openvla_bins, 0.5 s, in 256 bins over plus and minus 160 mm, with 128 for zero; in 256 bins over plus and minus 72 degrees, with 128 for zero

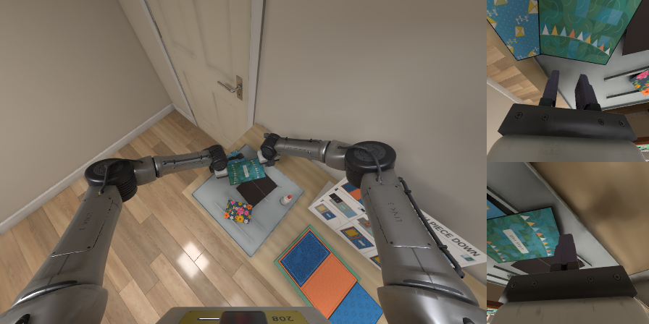R 116 2 820, 0 41 91, 97 -22 10, 0. L -104 51 799, 0 41 91, 25 88 -40, 30. Base. Head 0 66. Camera 803, 0 -41 -91

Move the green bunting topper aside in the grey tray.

127 137 149 128 128 128 0 129 137 149 128 128 128 81 128 128 128 128 128
